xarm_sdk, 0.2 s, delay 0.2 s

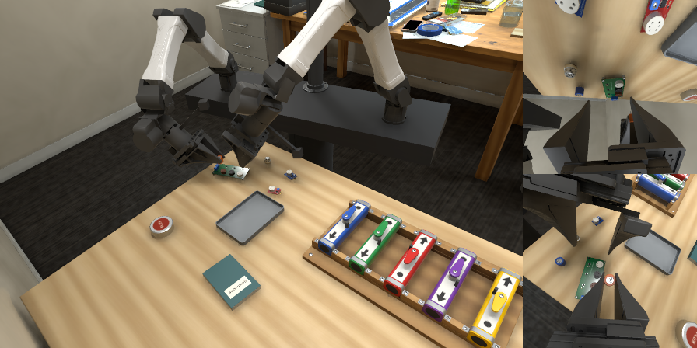R 452 -57 82, -14 65 -74, 95 29 8, 18. L 397 -4 62, 12 -62 -77, 98 18 0, 68. Camera 1018 481 655, -62 -45 -64, -51 85 -10
right.set_servo_cartesian([451.7, -57.3, 81.5, 173.9, -41.6, 111.0])
right.set_gripper_position(200)
left.set_servo_cartesian([396.7, -3.6, 61.8, 179.7, 39.2, 100.4])
left.set_gripper_position(768)

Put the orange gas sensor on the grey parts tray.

right.set_servo_cartesian([474.1, 9.2, 79.7, 177.4, -40.1, 107.4])
right.set_gripper_position(163)
left.set_servo_cartesian([365.5, 41.1, 109.7, 179.4, 39.2, 100.3])
